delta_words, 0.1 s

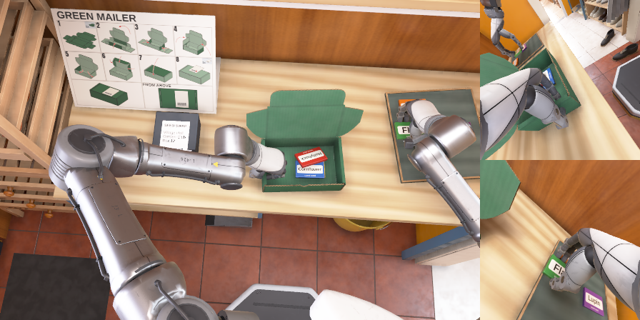R 448 1172 501, 0 100 0, -9 0 100, 45, tips 13 16 134, 25 77 135, 6 77 135, -11 72 131. L 65 1208 373, -9 100 0, -100 -9 -3, 0, tips 17 -35 122, 20 -55 123, 7 -48 68, -11 -47 61. Base. Camera 1246, 0 94 33, 100 1 0

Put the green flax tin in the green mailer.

R left 40 up 18 near 23 tipaway 0 close 15t501525496i499485496m500492498r500499500 L right 0 tipaway 0t498478490i504520486m500500500r500501500 B500500500
